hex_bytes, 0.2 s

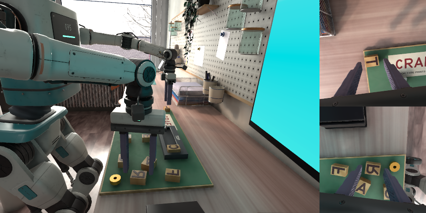R -46 316 399, 0 100 0, -100 0 6, 58. L 58 297 973, 0 100 1, 17 1 -99, 58. Base. Camera 1104, 1 32 95, 100 -4 0

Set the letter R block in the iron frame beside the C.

8007FF8B08008008008C18008008008008008008BE800800800
